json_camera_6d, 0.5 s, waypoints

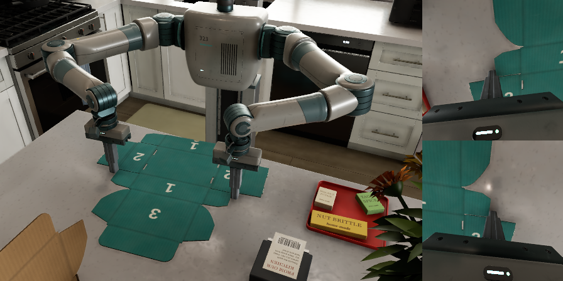R -313 89 1244, -1 82 58, -96 -18 23, 0. L 71 159 1151, -1 82 58, -96 -17 23, 0. Base. Camera 808, 1 -82 -58
{"right": {"position": [-0.313, 0.089, 1.244], "rotation": [-0.293, 0.548, -0.784, -0.956, -0.179, 0.233], "gripper": 0.000}, "left": {"position": [0.071, 0.159, 1.151], "rotation": [-0.287, 0.553, -0.782, -0.958, -0.172, 0.230], "gripper": 0.000}, "base": [0.000, 0.000, 0.000]}

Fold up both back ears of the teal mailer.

{"right": {"position": [-0.318, 0.096, 1.237], "rotation": [-0.297, 0.552, -0.779, -0.955, -0.182, 0.236], "gripper": 0.000}, "left": {"position": [0.067, 0.169, 1.139], "rotation": [-0.296, 0.552, -0.780, -0.955, -0.176, 0.238], "gripper": 0.000}, "base": [0.000, 0.000, 0.000]}
